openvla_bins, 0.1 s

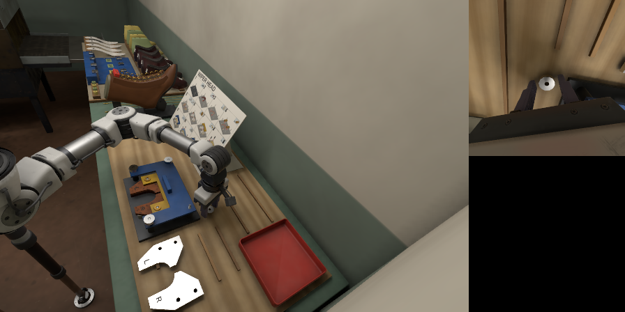R -83 178 732, -14 75 65, -58 46 -67, 44. Base. Camera 649, 15 -75 -65

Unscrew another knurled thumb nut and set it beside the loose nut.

129 125 125 127 136 135 101 128 128 128
